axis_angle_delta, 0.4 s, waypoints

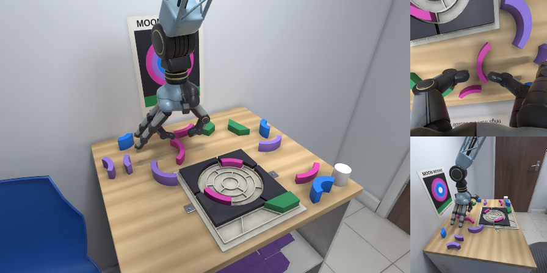R 779 91 62, 0 -1 -100, 6 100 -1, 36, tips 0 -31 157, 30 124 157, 0 29 160, -30 124 157. Base. Camera 161 209 470, 80 -25 -55, -30 -95 -1

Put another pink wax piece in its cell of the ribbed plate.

position: 0.3 0.2 0.0; rotation: 0.16 0.05 0.99 2.5; gripper: 3.6; thumb: 0.0 -0.1 0.1; index: 0.0 0.0 0.0; middle: 0.0 0.0 0.0; ring: 0.0 0.0 0.0
base: 0.0 0.0 0.0
